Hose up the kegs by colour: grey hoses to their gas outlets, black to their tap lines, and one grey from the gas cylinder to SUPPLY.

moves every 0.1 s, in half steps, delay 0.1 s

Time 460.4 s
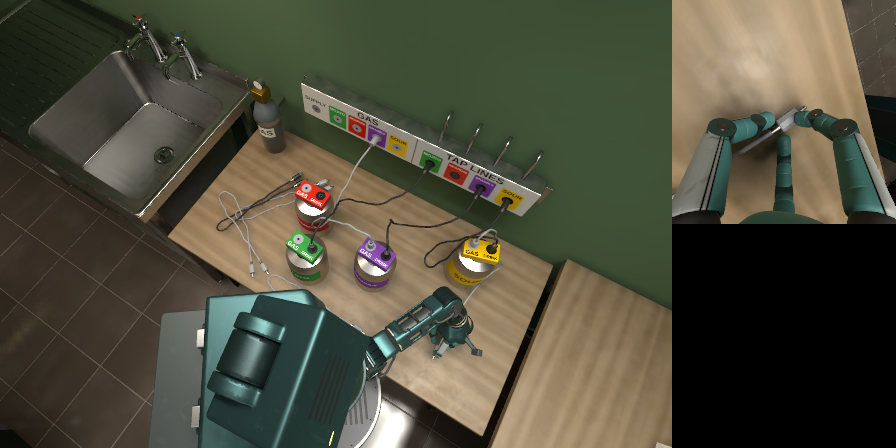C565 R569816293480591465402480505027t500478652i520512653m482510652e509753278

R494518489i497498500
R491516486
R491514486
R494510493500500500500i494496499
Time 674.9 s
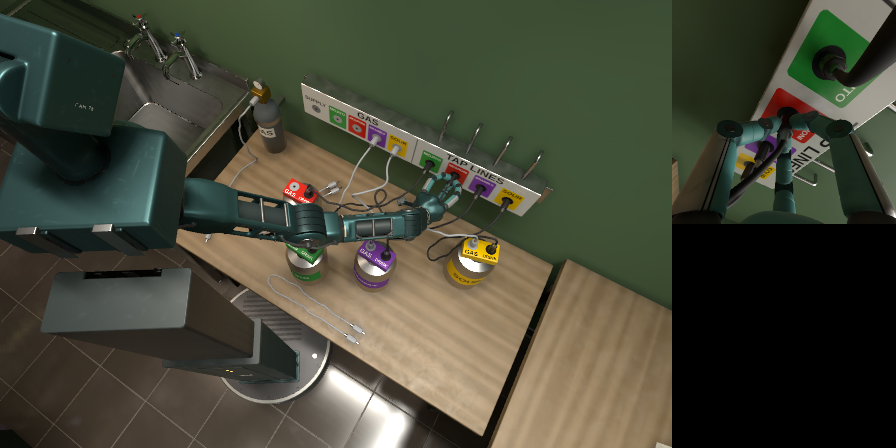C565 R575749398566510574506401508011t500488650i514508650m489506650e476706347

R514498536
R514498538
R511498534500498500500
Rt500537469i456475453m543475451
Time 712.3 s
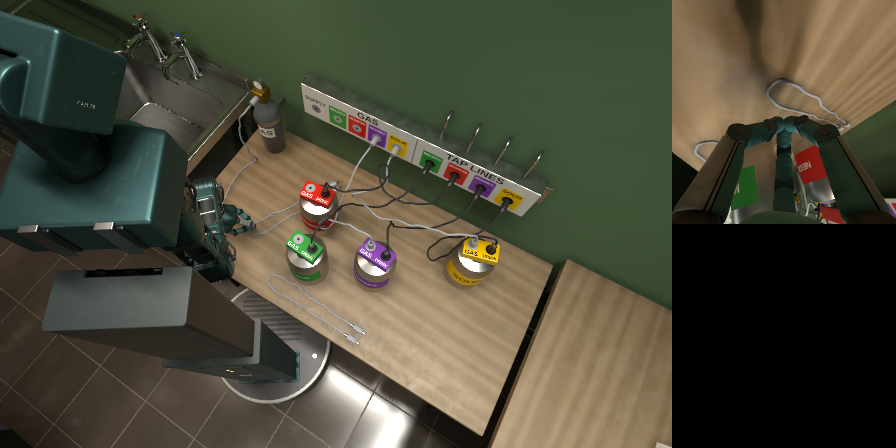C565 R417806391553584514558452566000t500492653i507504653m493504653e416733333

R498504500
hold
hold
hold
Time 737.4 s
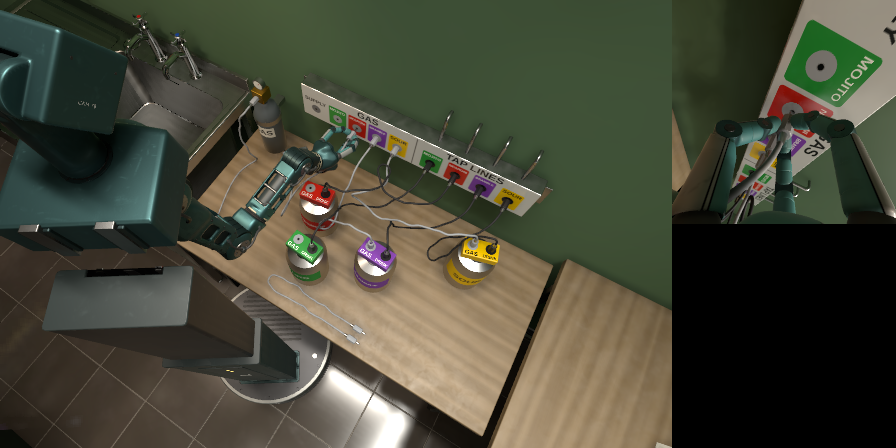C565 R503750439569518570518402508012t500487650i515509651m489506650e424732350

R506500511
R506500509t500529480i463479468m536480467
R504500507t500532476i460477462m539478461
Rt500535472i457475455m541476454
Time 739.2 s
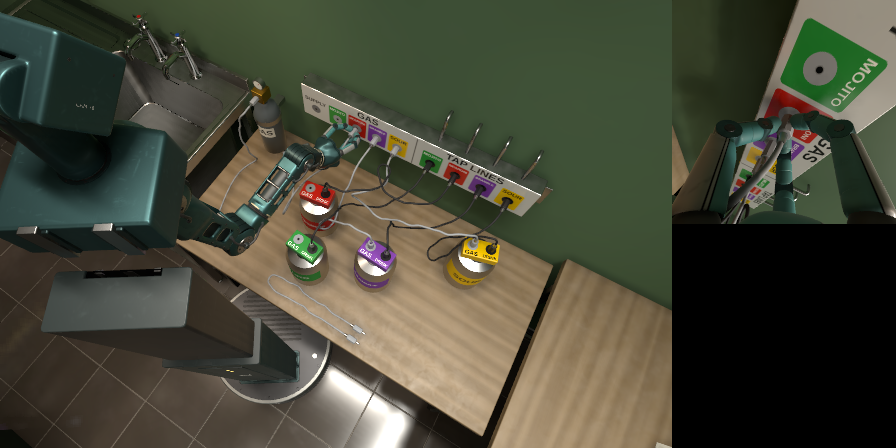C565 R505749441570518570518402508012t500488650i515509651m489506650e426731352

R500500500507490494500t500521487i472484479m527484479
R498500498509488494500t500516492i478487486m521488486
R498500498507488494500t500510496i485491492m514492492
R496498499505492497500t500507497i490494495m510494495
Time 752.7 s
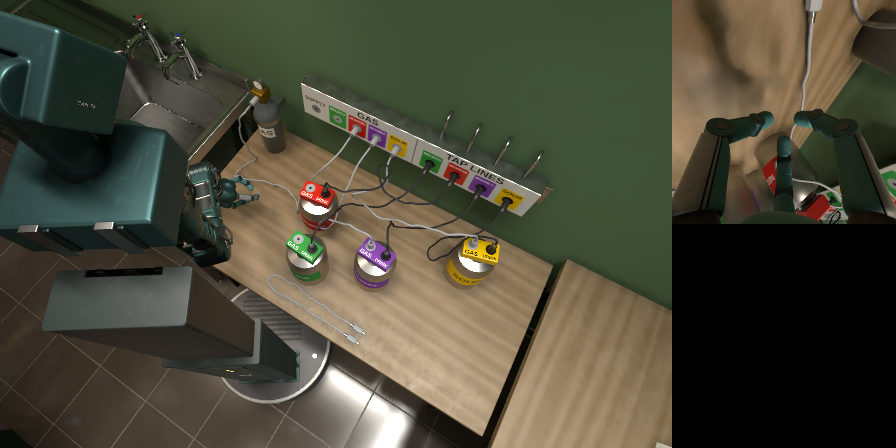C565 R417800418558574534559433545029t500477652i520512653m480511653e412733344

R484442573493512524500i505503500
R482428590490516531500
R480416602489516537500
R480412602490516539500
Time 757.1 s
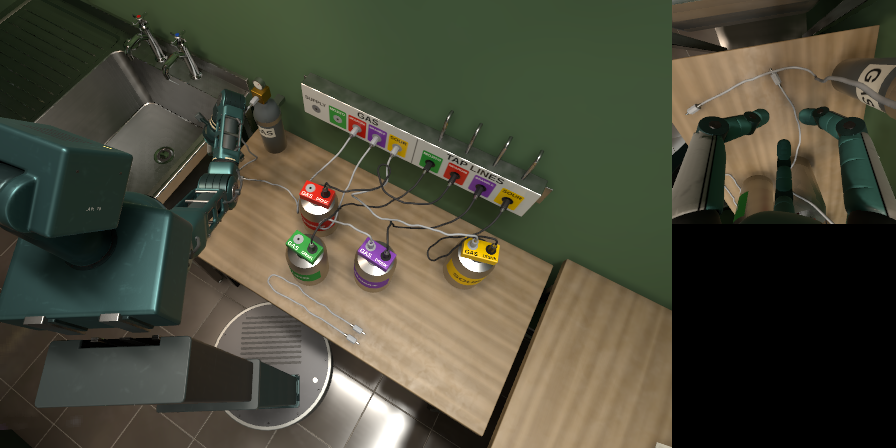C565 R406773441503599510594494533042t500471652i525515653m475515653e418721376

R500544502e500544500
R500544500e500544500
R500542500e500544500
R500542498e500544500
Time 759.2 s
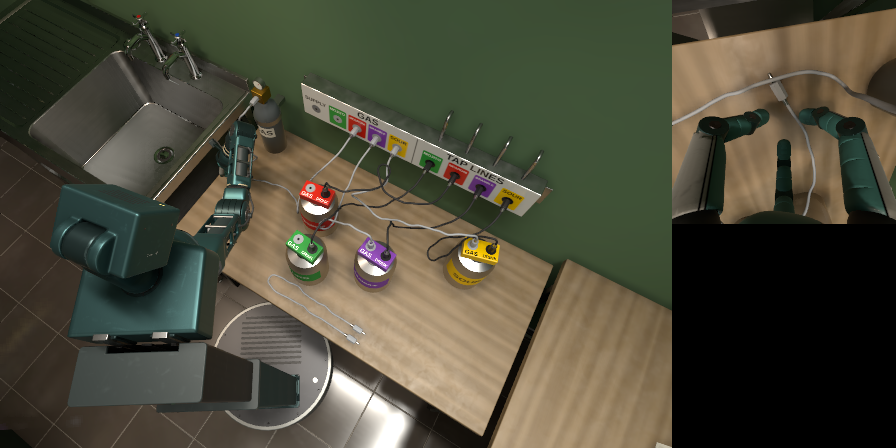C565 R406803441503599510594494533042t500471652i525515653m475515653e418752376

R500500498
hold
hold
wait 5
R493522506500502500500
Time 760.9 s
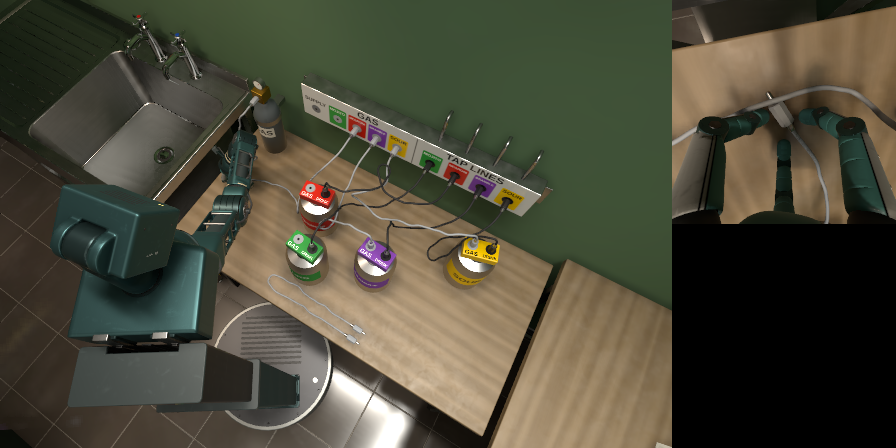C565 R404817444502599510595495531041t500471652i525515653m475514652e417750378

Rt500502500i497498500m502499500
Rt500504500i495497500m504498500
Rt500504500
Rt500504500i495497500m504498500
Rt500504500i495497500m504498500
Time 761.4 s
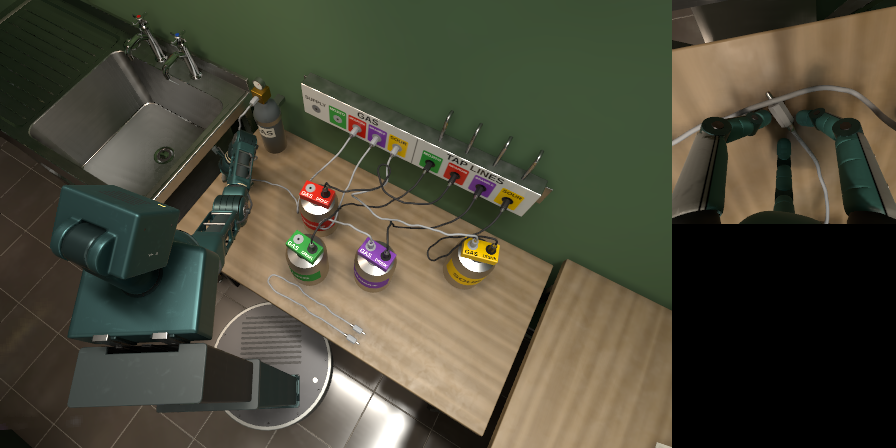C565 R404817444502599510595495531034t500474652i521512653m477513652e417750378

Rt500504500i495497500m504498500
Rt500504500i495497499m504498500
Rt500499500i500500499m504498500
Rm504498500
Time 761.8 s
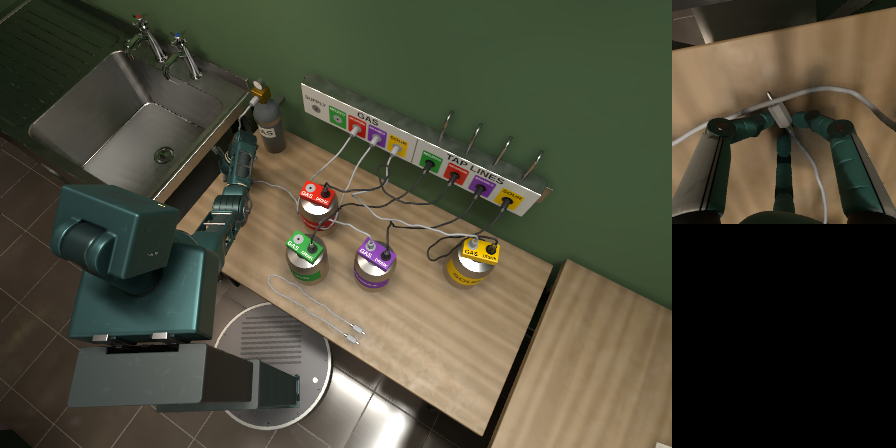C565 R403817444502599510595495531025t500478652i517510653m482511652e417750378

Rm504498500
Rm504498500
Rm504498500
Rm504498500
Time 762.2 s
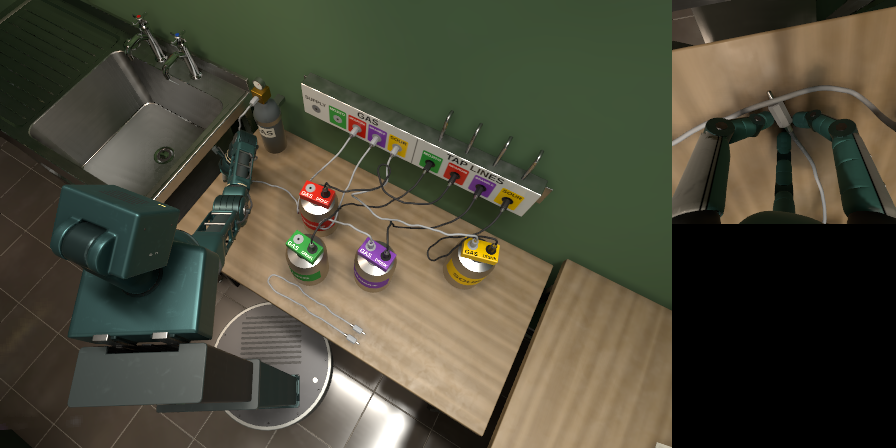C565 R404817444502599510595495531023t500477652i518510652m487508652e417750378

Rm504498500
Rm504498500
Rm504497500
Rm504497500
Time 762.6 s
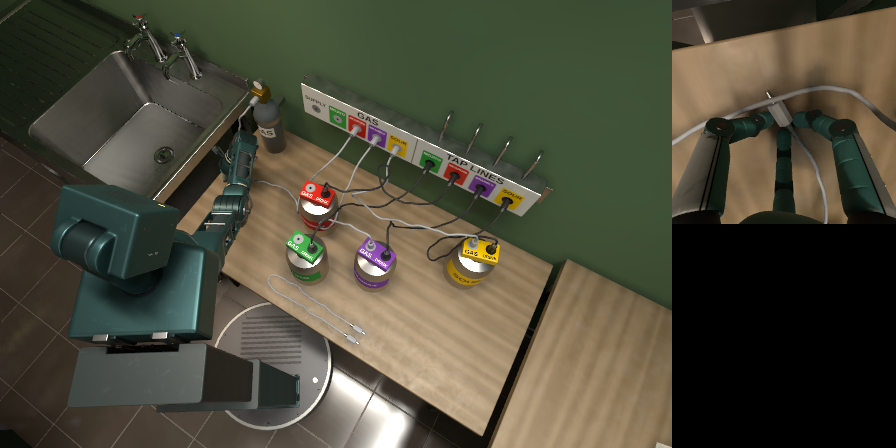C565 R404817444502599510595495531020t500477652i518510652m490506653e417750378

Rm505497500
Rm505497500
Rm505497500
Rt500501500i497499499m503498498
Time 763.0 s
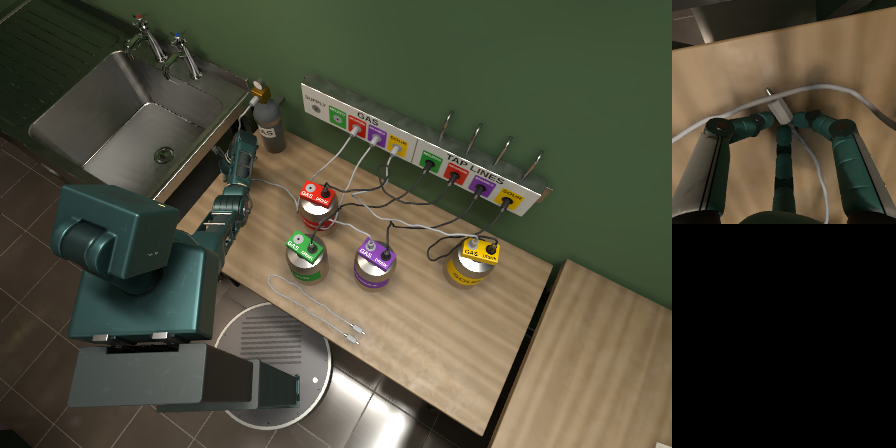C565 R404817444502599510595495531015t500477652i518510652m496502653e417750378

Rt500507498i491495496m508495494
Rt500512496i485491493m513493490
Rt500511495i485491492m514492489
Rt500507497i486492493m513492491
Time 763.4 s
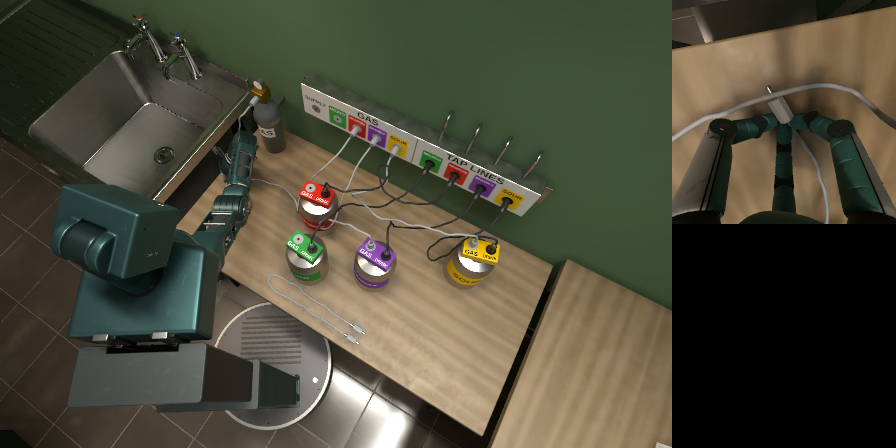C565 R404818444502599510595495531005t500484650i514508651m500500650e417750378

Rt500500501i492495496m508496495
Rt500498502i495497498m504497498
Rt500497502i496498499m503499499
Rt500498501
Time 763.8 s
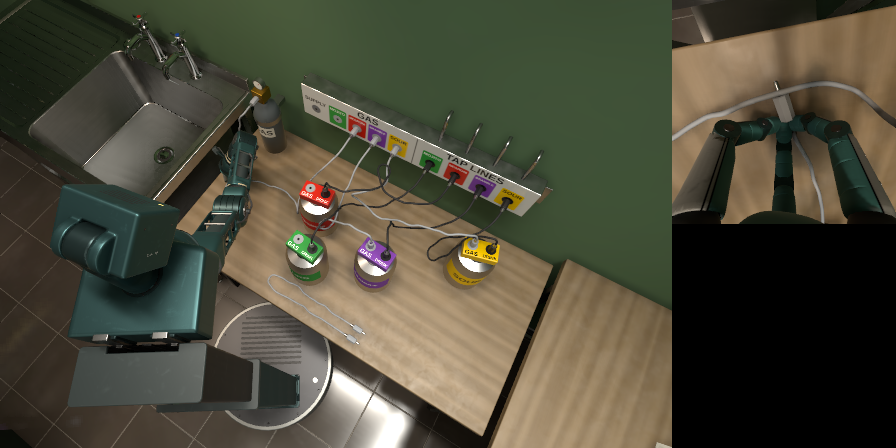C565 R404818444502599510595495531004t500487649i512507650m503498649e417750378

Ri495497498m504498498
Rt500502499i493496497m505497497
Rt500504498i491495496m507496495
Rt500505498i490494495m509495494
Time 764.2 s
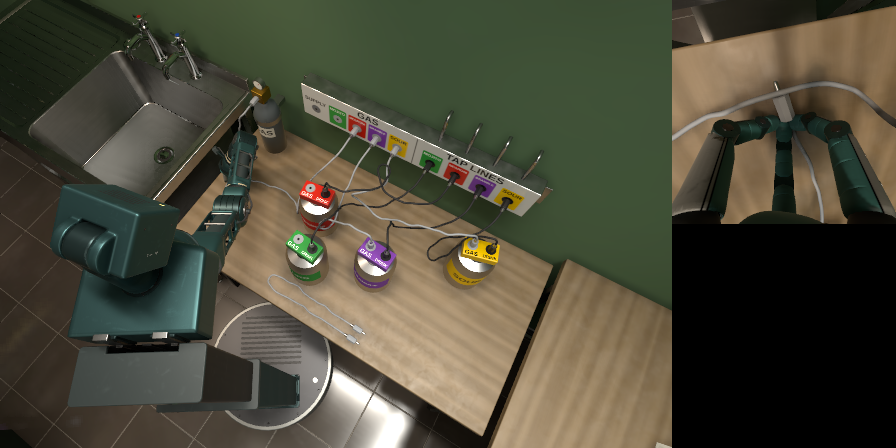C565 R404818444502599510595495531005t500485650i513507651m503498650e417750378

R504498499t500507497i488493493m511494492
R520496496t500508497i486492492m512493491
R525496493
Rt500508496i486492492m512493491
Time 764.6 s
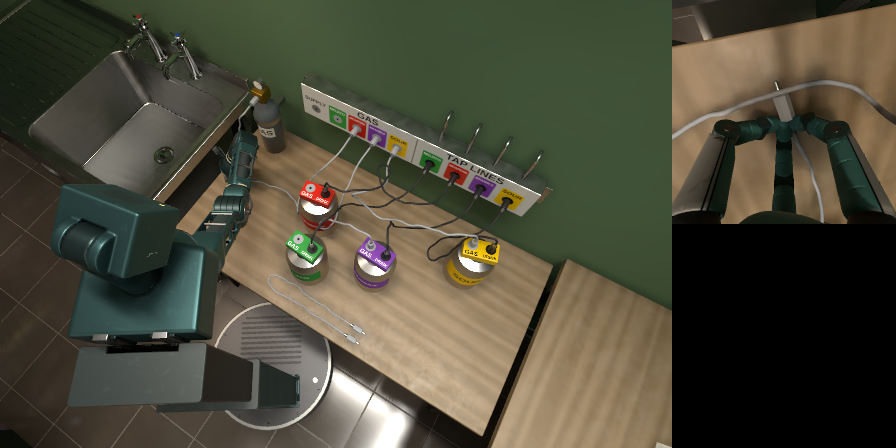C565 R406817443502599510595495531004t500487650i512507651m504498650e419751377

Rt500508496
R500500502500502500500
Rt500500503i503502502m496502503
hold
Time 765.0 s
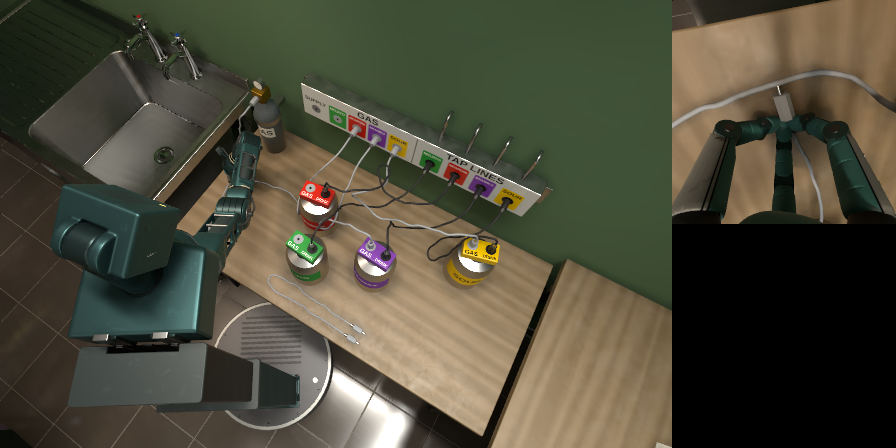C565 R407817443502599510595495531004t500487650i512507651m504498650e419751377

Rt500502501
Rt500506499
Rt500506499
Rt500500499i495497499m488507501
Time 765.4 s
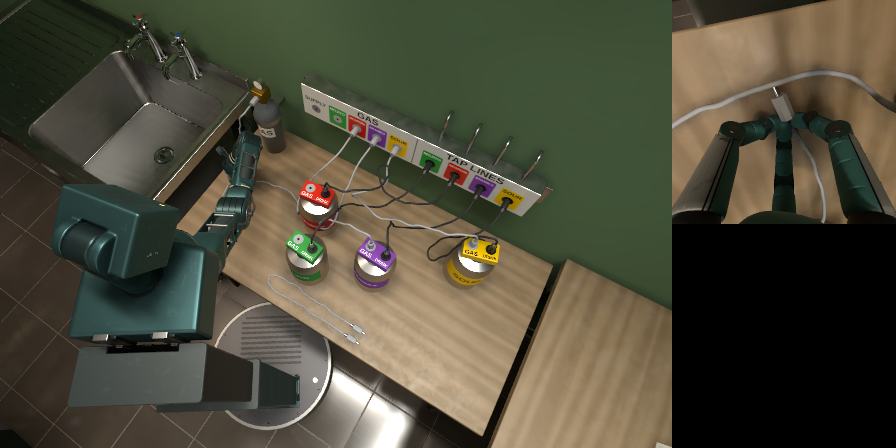C565 R407817443502599510595495530005t500488653i516509653m502499652e419751377

R500488498t500494499i499499499m479512500
R500474498t500500499i493496499m483510501
R496472501500508500500t500496500i498499499m488507501
R495480503500518500500t500491500i504502499m493504501
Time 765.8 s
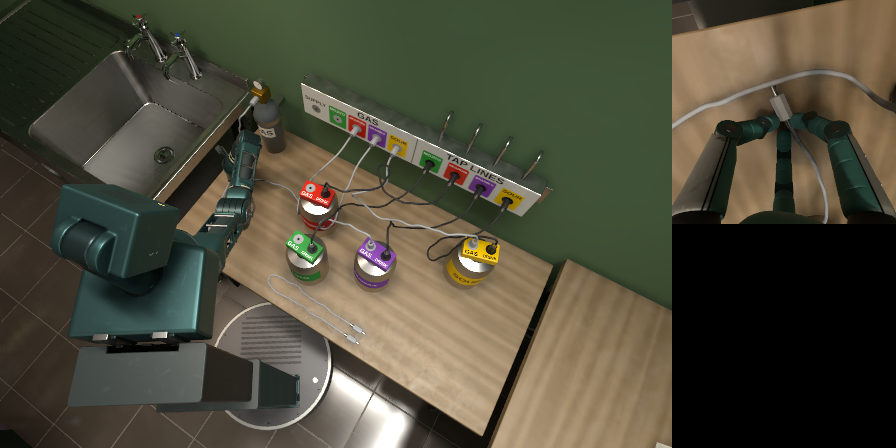C565 R407815443502599511595495530015t500485652i514508653m487508652e419752376

R493488504500522500500t500483499i511507498m491505500
R493490506500522500500t500486500i512507499
R493490504500520500500t500494500i508505500m495503500
R495490503500520500500t500500501
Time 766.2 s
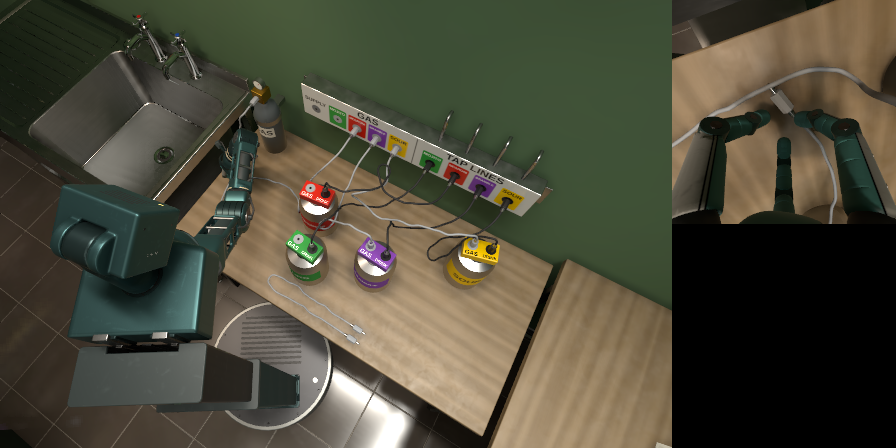C565 R406811444504599510599495515040t500469652i523513652m476514652e418754374

R496494503t500502500
R498498500500506500500
hold
hold
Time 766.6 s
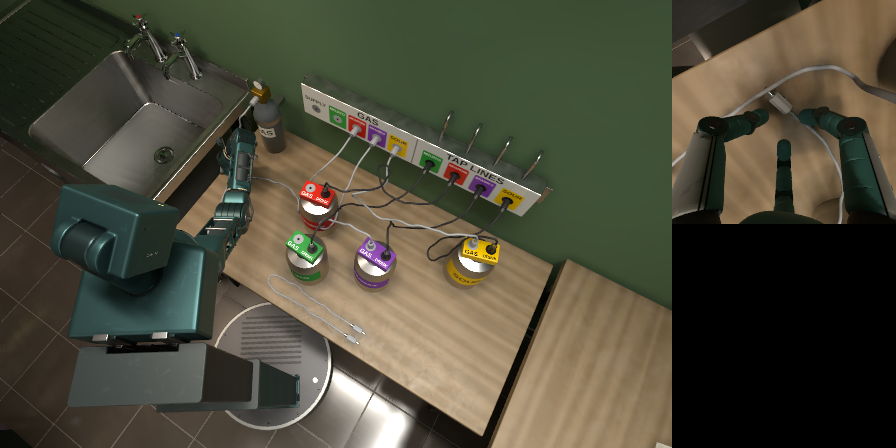C565 R405810444505599510600495507042t500471652i525515652m475514652e417754374

hold
R500516508500470500500
R501534514500448500500
R500536512500458500500
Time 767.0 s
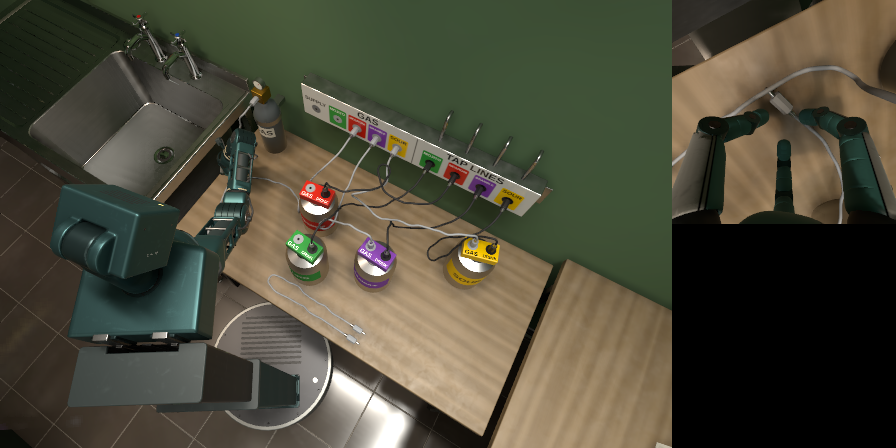C565 R405811444504599510599494514042t500471652i525515652m475515652e418753375

R499528504500482500500
R492516502
R486504501
R482500502
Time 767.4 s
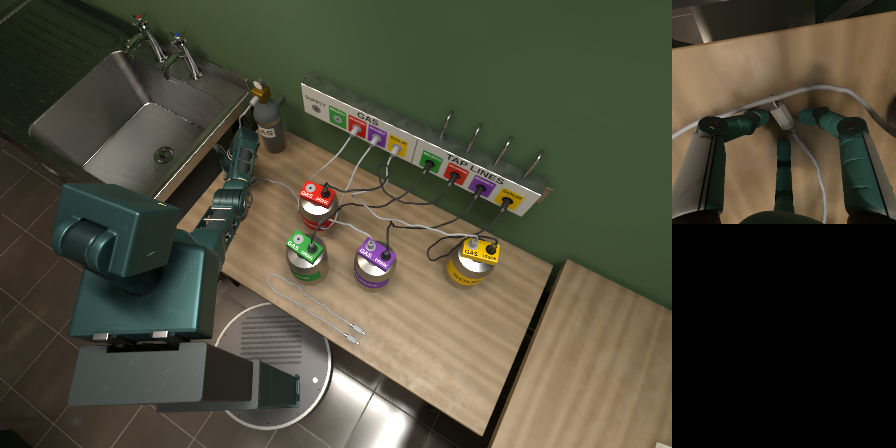C565 R404817446502599510594494533041t500471652i525515652m475515652e417746381

R484500503t500502500i499499500m502499500
Rt500504500i497498500m504498500
R496500501t500504500
Rt500504500i497498500m504498500
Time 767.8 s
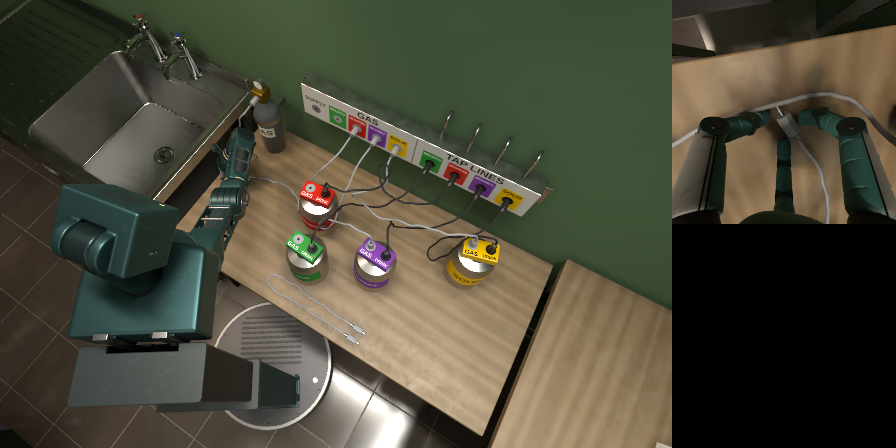C565 R402817447502599511594494533038t500473652i524514652m476514652e416745382

Rt500504500i497498500m504498500
Rt500504500i497498500m504498500
Rt500504500i497498500m504498500
Rt500504500i497498500m504498500
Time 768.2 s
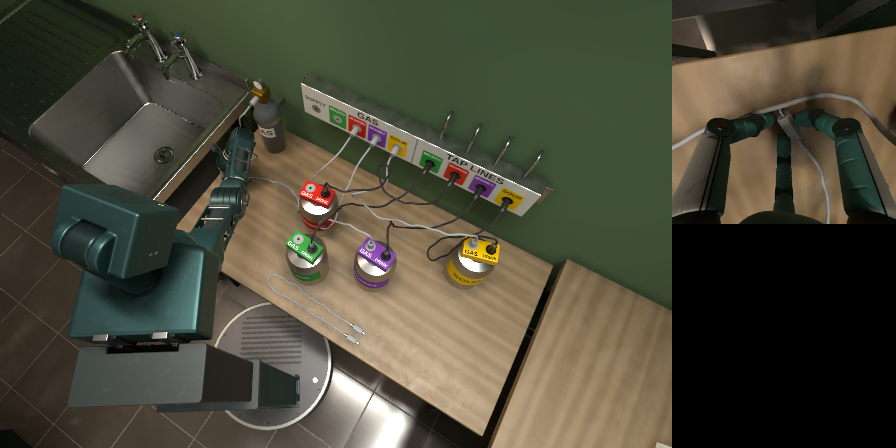C565 R401817447502599511594494533028t500478652i520512652m481511652e416745382

Rt500504500i497498500m504498500
Rt500499500i499500500m501499500
Rt500504498i494496497m507496496
Rt500509496i487493494m513493493
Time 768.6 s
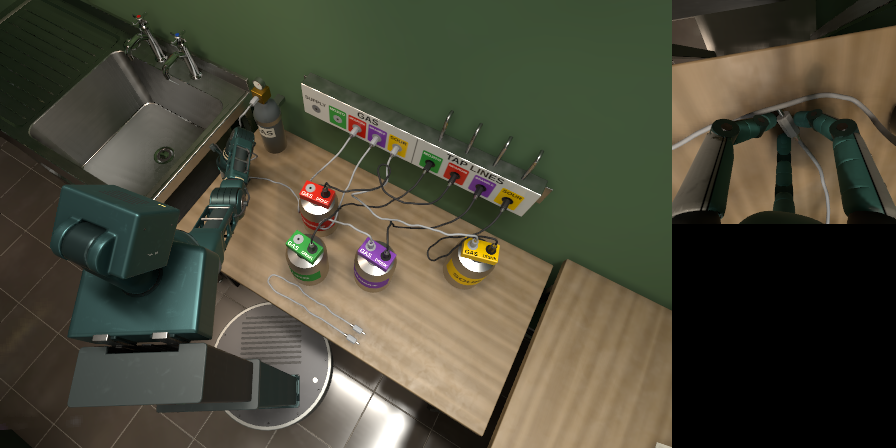C565 R401817447502599511594494532024t500481652i519511653m483510653e416745382

Rt500512494i484491491m516491490
Rt500508496i486492493m510495495
Rt500505498i487492494m503499499
Rm501500500
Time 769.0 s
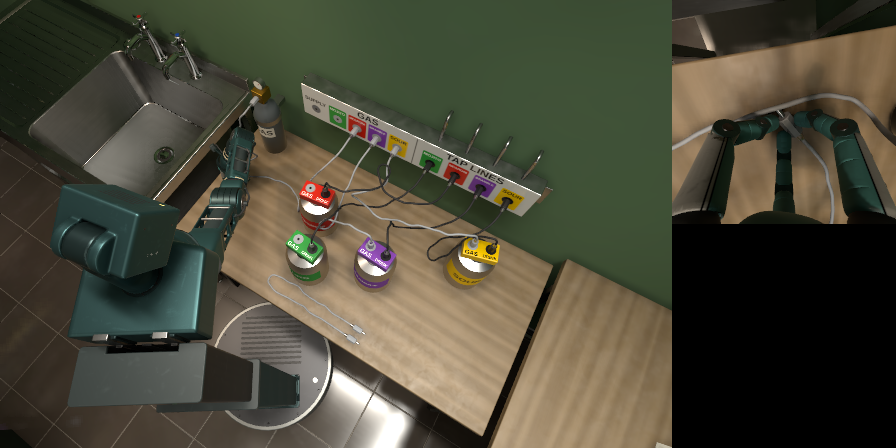C565 R401817447502599511594494533017t500485650i520511652m490506649e416745382

Ri486491493m502500500
R504500499i486491493m502500500
R518498496
R533496491500504500500i487491493m502500500
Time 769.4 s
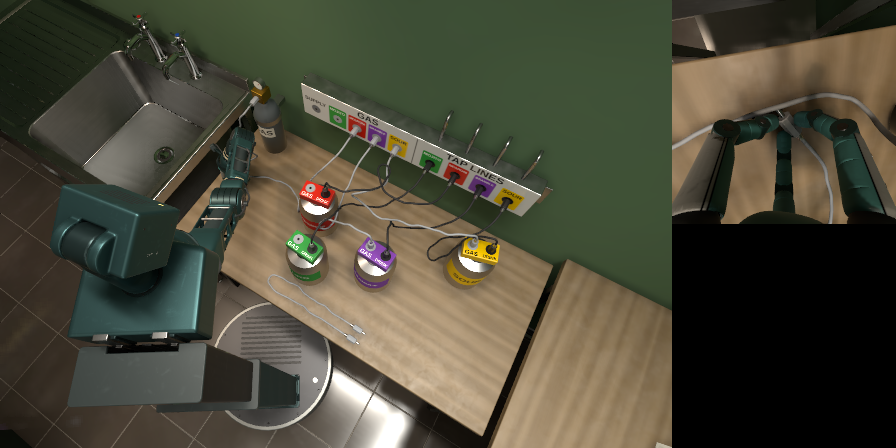C565 R402817446502599511594494533017t500484651i519511652m489506650e416745382

R542490485500514500500i487491493m502500500
R540488477500526500500i487491493m503500499
R532490475500540500500t501505498i487490493m503501499
R523494475500548500500t501505497i486490492m504500498
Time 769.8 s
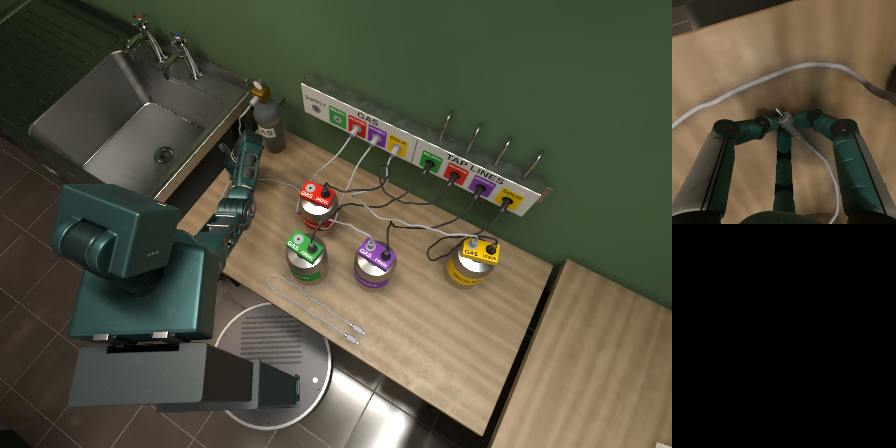C565 R410815442504599510599495516017t500484651i519511652m489506650e420754374

R518498480500552500500t501505498i487490493m503501499
R516500480500554500500i487490492m502501499
R517500482500556500500t501505498i486490493m502502500
R518500480500556500500t501505497i486490492m502502499
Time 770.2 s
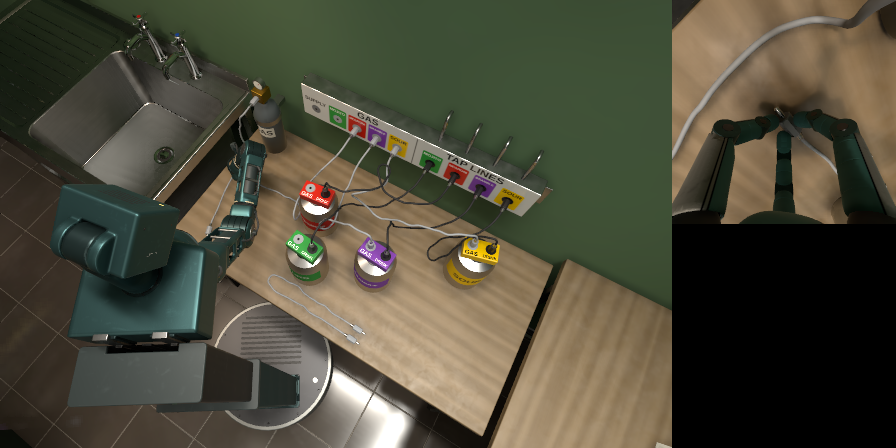C565 R414815439507599508598495483017t500484651i519511652m489507650e421761367

R517500482500556500500t501505497i486489492m502502499
R518500486500556500500t501505498i486489492m502502500
R517500492500556500500t501505498i486489492m502502500
R517500494500556500500t501505498i486489492m502502500
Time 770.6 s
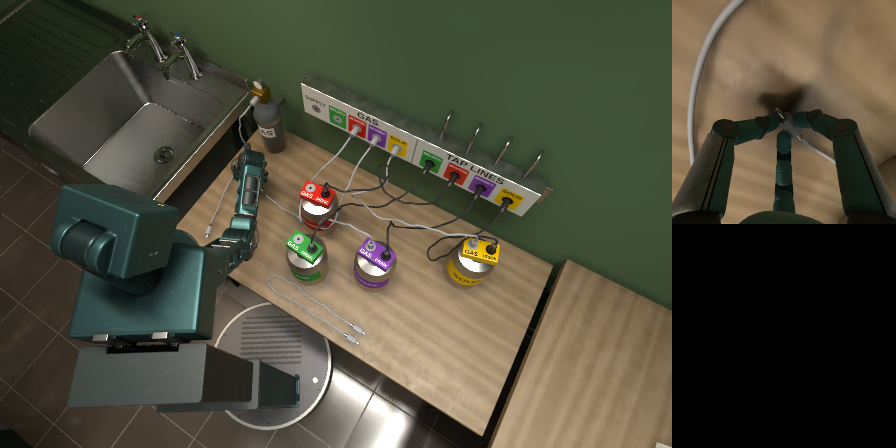C565 R418815435509599505584495446014t500486650i515508650m488507651e420766359

R516500497500554498500t500501500i500500501m505497498
R516502497500554498500t500499501i506503505m503498499
R516500499500552500500
R512502498500536500500t500500501i503501502m501499500
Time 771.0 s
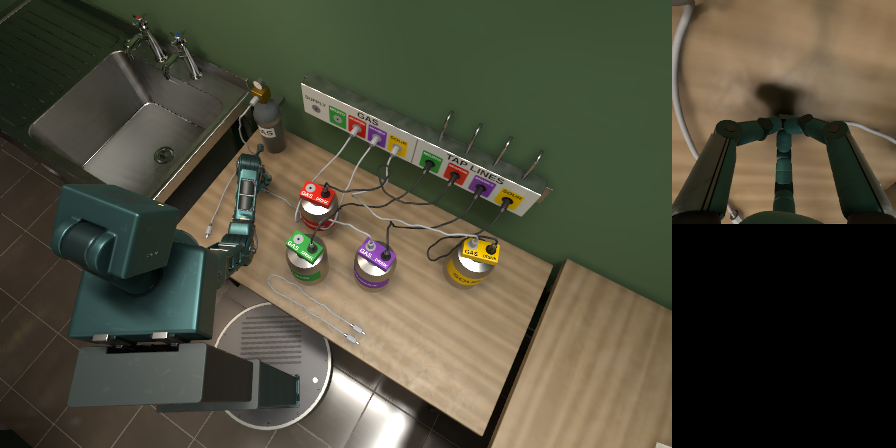C565 R421815435511599501557495418005t500488650i508505648m491505649e419768355

Rt500501500
Rt500502499i499500500m502499499
R500500500500500500500t500502500i500500501m501499500
hold
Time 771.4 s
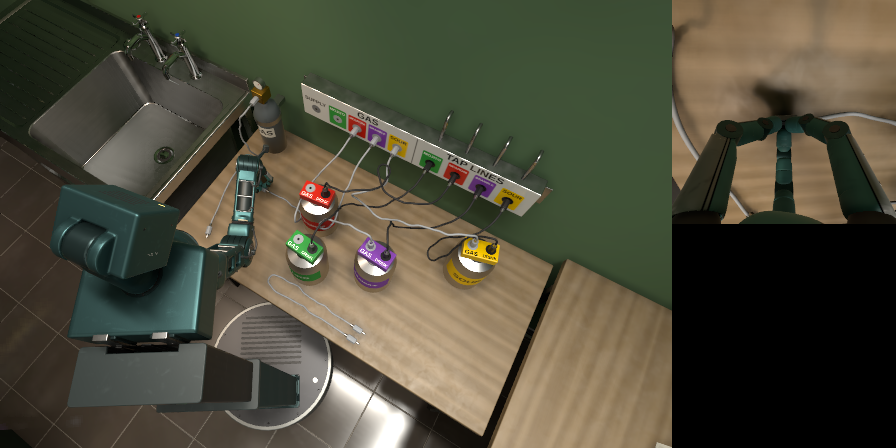C565 R422814435511599500547495412005t500488650i509505649m492505649e419769355

Rt500501500
hold
hold
R500504500
R500504502
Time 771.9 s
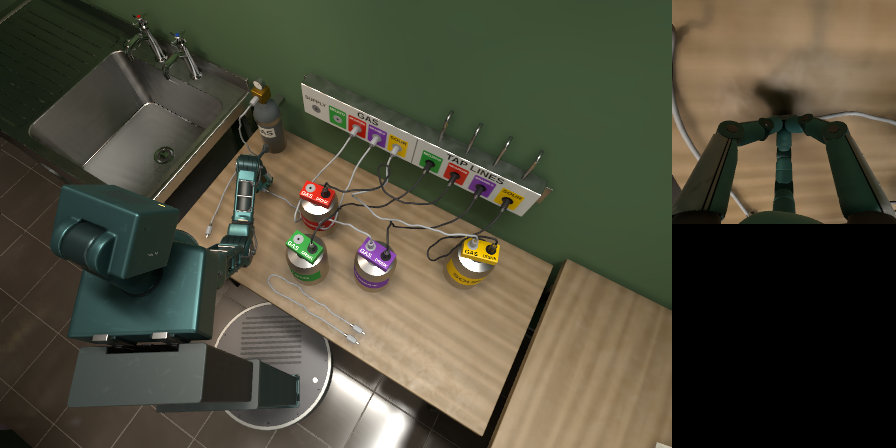C565 R422814435510599500547495412004t500489650i509505649m492504650e419769355

R504504511500504500500
R509504523500508500500
R511506534500514500500t500502500i499499500m502499500
R510506541500518500500t500503499i498499499m502499500
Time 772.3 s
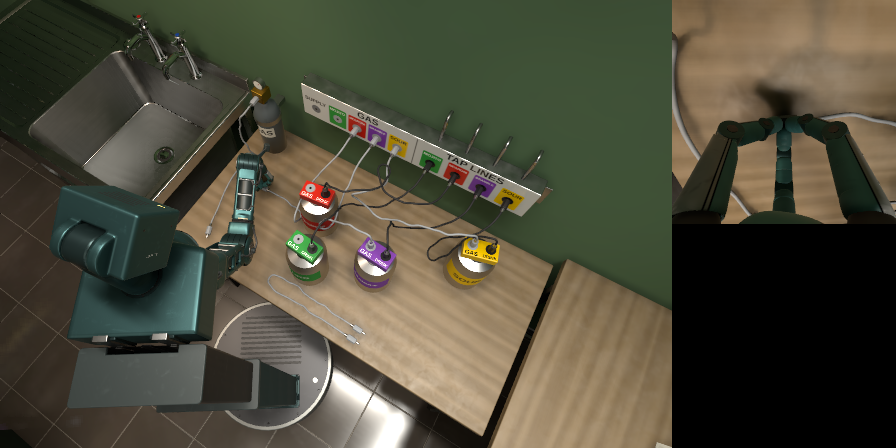C565 R423814437510599500545495411003t500489650i509505650m494503648e419768356

R508504541500518500500t500504499i496498498m502499499
R506502527500512500500t500505498i495497497m504498498
Rt500505498i494497497m505497497
Rt500496502i503502503m494503504
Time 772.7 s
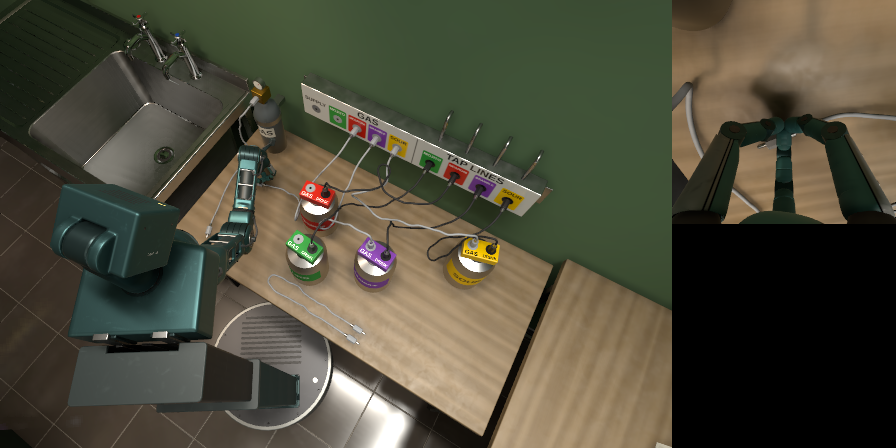C565 R425815444510599498534495406000t500491650i508505649m494503649e419763363

R500500500500500500500
R500500500t500496502
hold
hold
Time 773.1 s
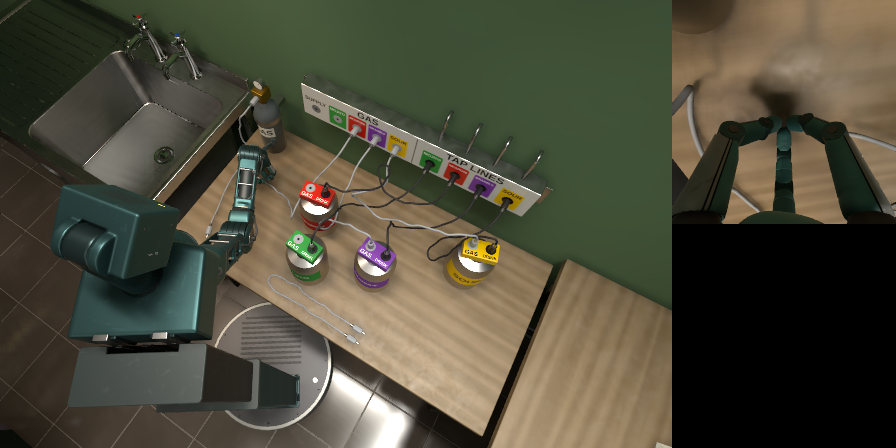C565 R425815444510599498534495406008t500487652i511506652m490506652e419763363

hold
R498482492500494498500t500502500i499499500m502499500
R497466484498488492500t500505500i497498500m504498500
R500466480498472482500t500505500m504497500
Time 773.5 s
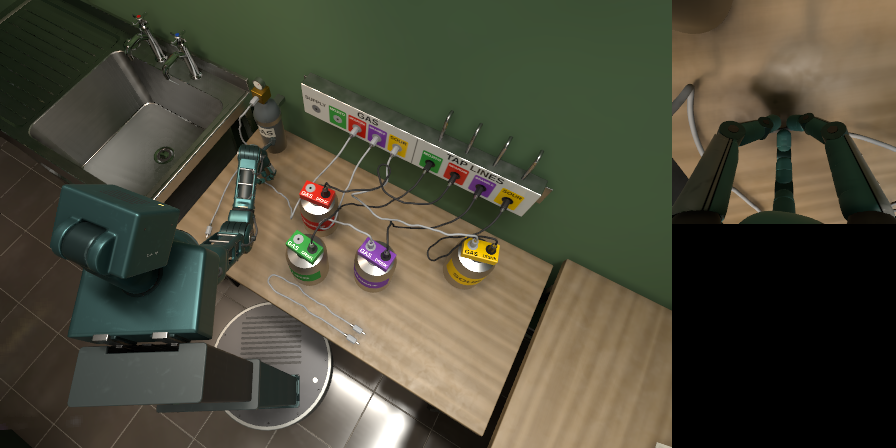C565 R425814444511599498535494407009t500487653i511506652m489506653e419763363

R503480477497456474500t500505500i496498500m505497500
R506492478496446472500t500505500i496498500m505497500
R507496484496444472500i496498500m504498499
R506498489498442472500t500504498i497498498m505497497
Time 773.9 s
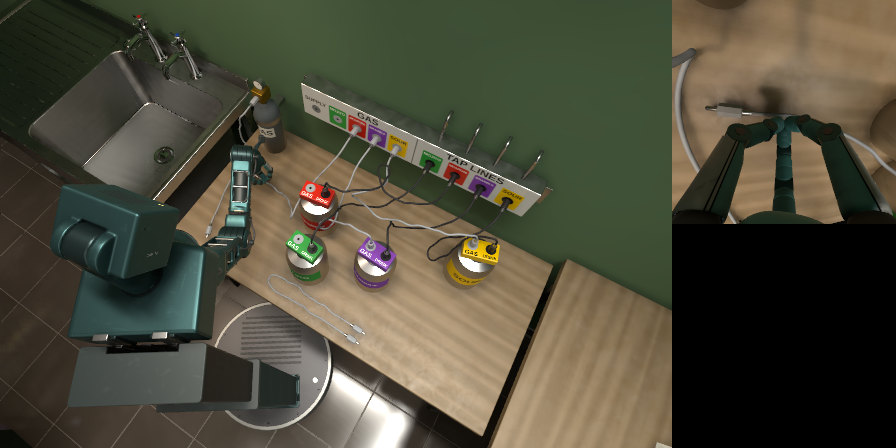C565 R425809439526597502558486420000t500492653i508505653m493504654e418766360

R502498491498442472500t500506497i494497497m508496496
R497496495498442472500
R493496495499442474500t500506497
R489496498499440476500
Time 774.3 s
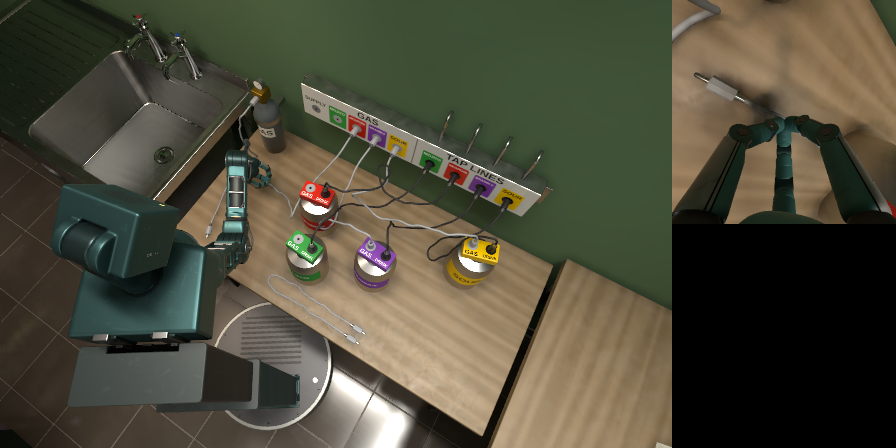C565 R427808438542590515581471449000t500493653i507504653m493504654e416768356

R485498499499440478500
R480496502500440480500m507496496
R476496501500438480500t500505497
R471498498500438482500
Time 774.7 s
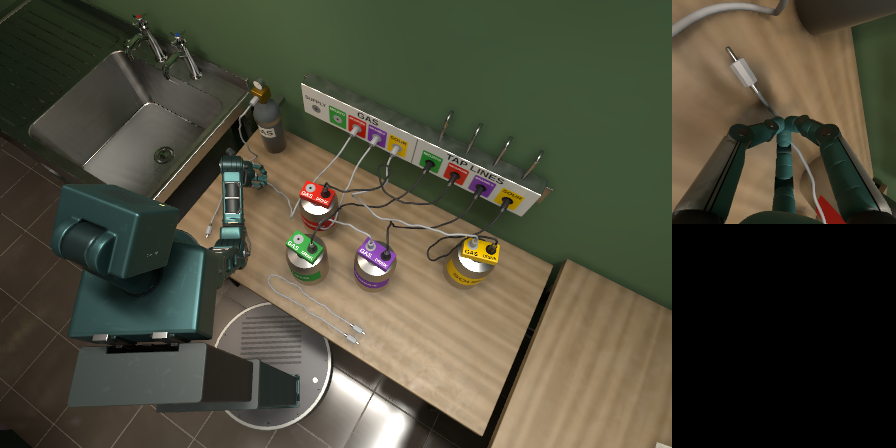C565 R424807438545582534589457486000t500493653i507504653m494504654e414770352

R467500497501440484500m506496496
R465498497501444485500
R467498497501448485500
R473498495502458489500
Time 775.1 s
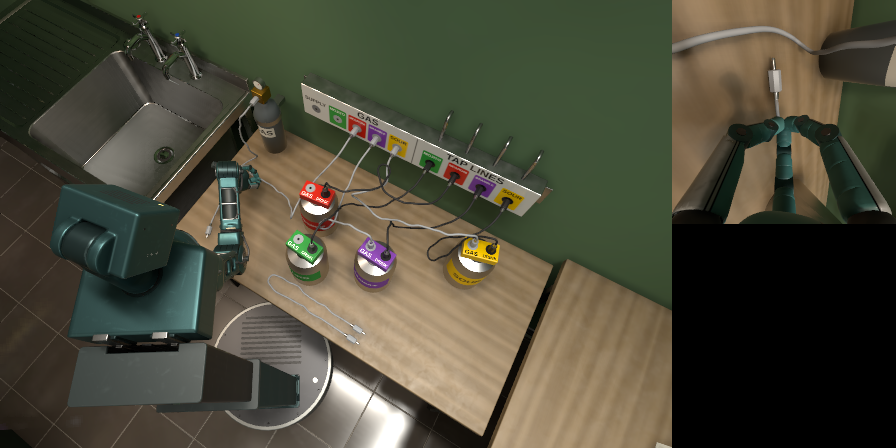C565 R417807438536577553581446523000t500493653i507504653m494504654e413772349

R478500494500468492500
R485500497499480496500
R492500500500488498500m506497497
Rt500504498
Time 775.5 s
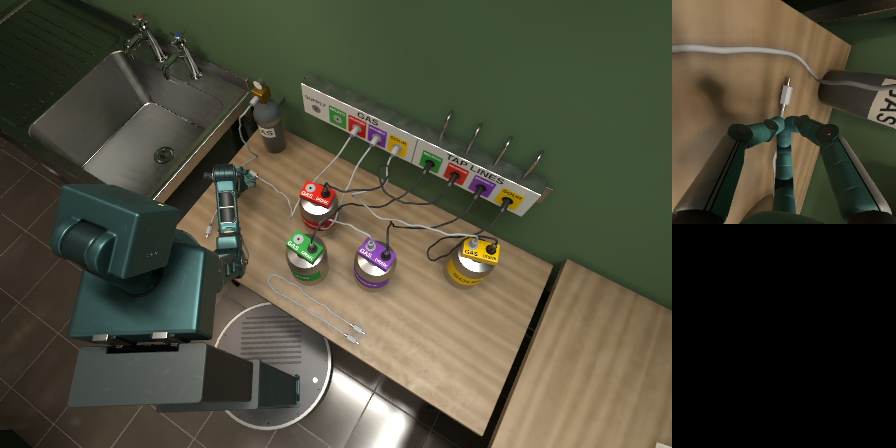C565 R412806437527574561570441541000t500493653i507504653m493504653e413773347

hold
Rt500504497
hold
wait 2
R495514517m505497497
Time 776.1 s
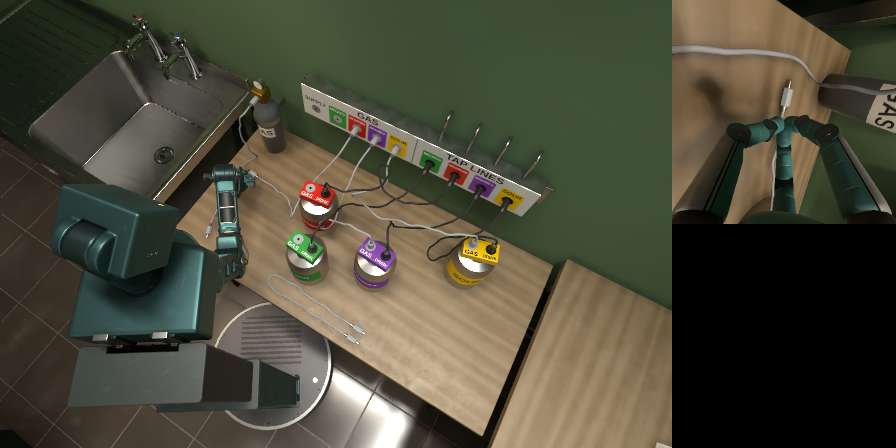C565 R411806437526574561569441542000t500492652i507504653m493504654e413773347

R491528535
R492536540
R495538536
R504534528
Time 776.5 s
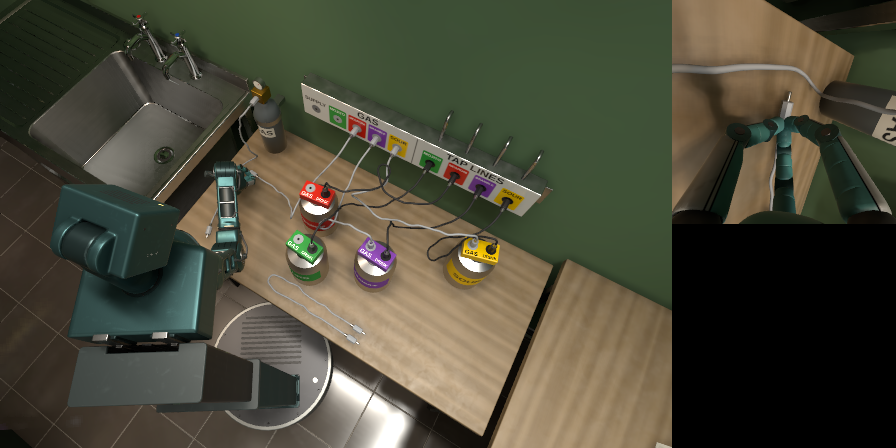C565 R410812444526575561569441542000t500492652i507504653m493504653e412771350

R513526522
R522514520m505497497
R527504523
R530500525
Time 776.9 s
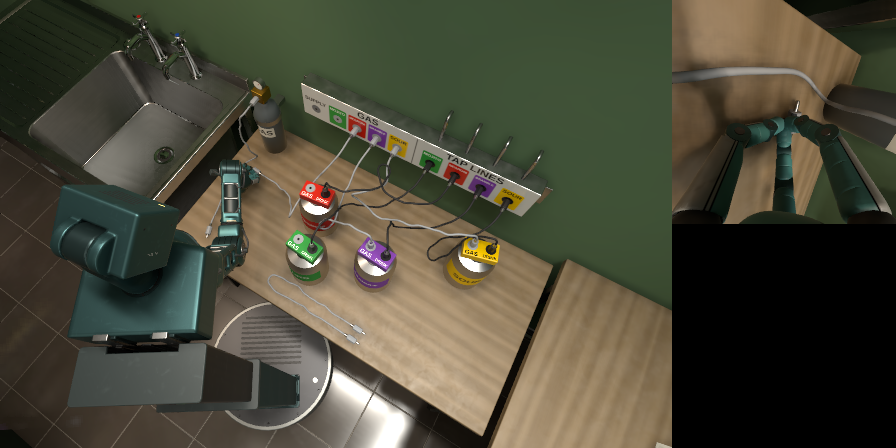C565 R414816449526574562569441542000t500492652i507504653m493504653e414768356

R530500525t500504498
R529500523i495497497
R531498522
R533500520
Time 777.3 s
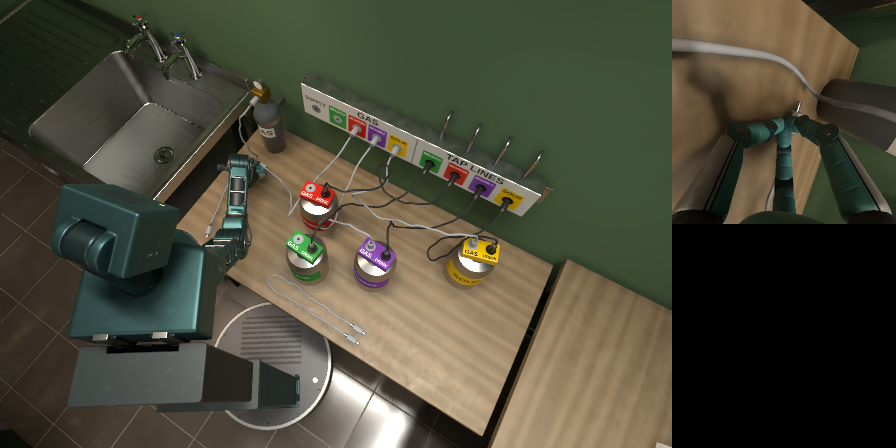C565 R420817454526574562569441542000t500492652i507504653m493504653e416765360

R532500518
R532500516
R529496512
R516486501
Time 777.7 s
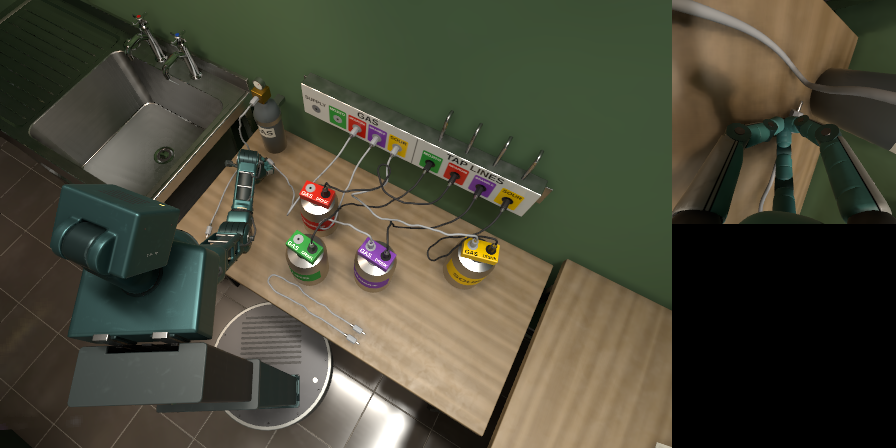C565 R426817457526575561569441542000t500492652i507504653m493504653e418763363

R499474486
R489462476t500499499i500500498m500500498
R490452473t500489500i508504500m491505500
R492452473t500483500i513507500m485509500
